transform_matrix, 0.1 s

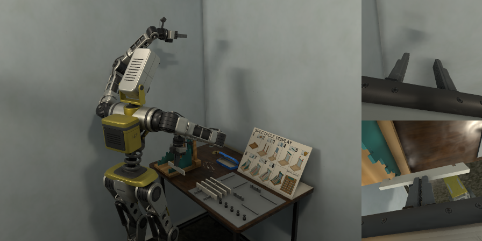R 282 -79 107, -16 6 -98, -39 -92 0, 5. L 539 -8 848, 91 -39 -17, -39 -92 0, 48. Base. Camera -1162 -1115 1018, 78 53 -33, 55 -84 -6
right matrix: 0.907 -0.388 -0.165 0.282 -0.383 -0.922 0.065 -0.079 -0.177 0.004 -0.984 0.107; gripper: 0.005
left matrix: 0.160 -0.394 0.905 0.539 -0.068 -0.919 -0.388 -0.008 0.985 0.001 -0.173 0.848; gripper: 0.048
base: 0.000 0.000 0.000

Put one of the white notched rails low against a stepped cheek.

right matrix: 0.907 -0.388 -0.161 0.302 -0.382 -0.922 0.069 -0.029 -0.175 -0.002 -0.985 0.110; gripper: 0.000
left matrix: 0.159 -0.395 0.905 0.538 -0.068 -0.919 -0.389 -0.008 0.985 0.000 -0.173 0.848
